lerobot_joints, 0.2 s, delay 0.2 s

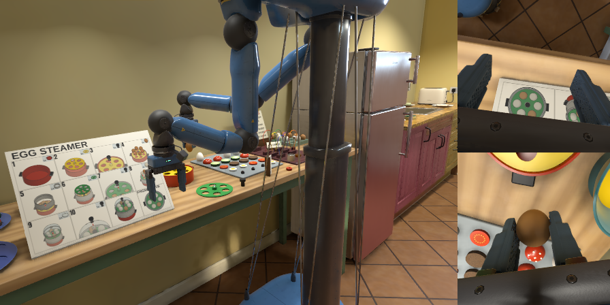R joints -44 43 56 0 -100 102, 503 197 143, -1 -1 -100, 84 54 -1, 37. L joints 82 -6 122 0 -115 -82, 121 514 106, 0 1 -100, 0 100 1, 94. Torso joints 809. Base. Camera -673 887 446, 76 -60 -25, -63 -78 -5
{"right_j1.pos": -44.2, "right_j2.pos": 42.9, "right_j3.pos": 56.2, "right_j4.pos": 0.1, "right_j5.pos": -99.9, "right_j6.pos": 101.8, "right_grip.pos": 39, "left_j1.pos": 82.1, "left_j2.pos": -6.5, "left_j3.pos": 121.7, "left_j4.pos": 0.0, "left_j5.pos": -114.8, "left_j6.pos": -82.2, "left_grip.pos": 100, "t1.pos": 809.1, "forward.pos": 0.0, "left.pos": 0.0, "turn_left.pos": 0.0}

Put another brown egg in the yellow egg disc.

{"right_j1.pos": -44.0, "right_j2.pos": 42.7, "right_j3.pos": 56.6, "right_j4.pos": 0.2, "right_j5.pos": -100.0, "right_j6.pos": 101.7, "right_grip.pos": 35, "left_j1.pos": 81.9, "left_j2.pos": -6.7, "left_j3.pos": 122.0, "left_j4.pos": -0.1, "left_j5.pos": -114.9, "left_j6.pos": -82.0, "left_grip.pos": 100, "t1.pos": 809.2, "forward.pos": -0.7, "left.pos": 73.8, "turn_left.pos": 0.0}
